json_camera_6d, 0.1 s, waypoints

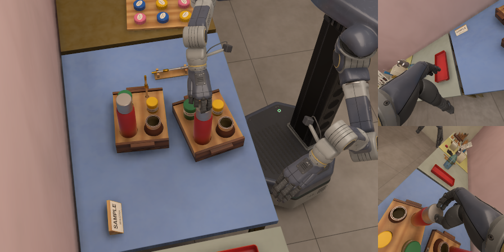R 49 -74 1716, -1 54 84, 16 83 -54, 18, tips 15 31 124, 23 63 125, 6 64 124, -10 40 65, -21 39 58. L 309 175 1561, -1 54 84, 87 -40 27, 96, tips 15 12 123, 21 -106 124, 4 -106 125, -13 -107 122, -28 -104 102. Base. Camera 1657, 1 -55 -84
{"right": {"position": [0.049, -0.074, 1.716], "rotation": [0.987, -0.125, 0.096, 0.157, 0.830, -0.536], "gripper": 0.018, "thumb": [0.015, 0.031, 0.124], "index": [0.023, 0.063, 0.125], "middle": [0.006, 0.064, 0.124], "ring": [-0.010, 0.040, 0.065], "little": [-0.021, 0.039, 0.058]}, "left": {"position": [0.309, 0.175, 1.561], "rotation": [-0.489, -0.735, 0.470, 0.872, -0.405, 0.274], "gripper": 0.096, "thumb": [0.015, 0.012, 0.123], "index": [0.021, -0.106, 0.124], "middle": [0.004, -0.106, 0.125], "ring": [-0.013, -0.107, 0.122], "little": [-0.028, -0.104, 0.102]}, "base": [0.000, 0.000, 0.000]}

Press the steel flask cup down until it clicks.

{"right": {"position": [0.049, -0.076, 1.712], "rotation": [0.987, -0.123, 0.101, 0.159, 0.822, -0.547], "gripper": 0.023, "thumb": [0.015, 0.027, 0.125], "index": [0.024, 0.066, 0.126], "middle": [0.006, 0.066, 0.125], "ring": [-0.010, 0.040, 0.067], "little": [-0.021, 0.039, 0.060]}, "left": {"position": [0.310, 0.173, 1.560], "rotation": [-0.489, -0.734, 0.471, 0.872, -0.404, 0.276], "gripper": 0.096, "thumb": [0.015, 0.012, 0.123], "index": [0.021, -0.106, 0.124], "middle": [0.004, -0.106, 0.125], "ring": [-0.013, -0.107, 0.122], "little": [-0.028, -0.104, 0.102]}, "base": [0.000, 0.000, 0.000]}
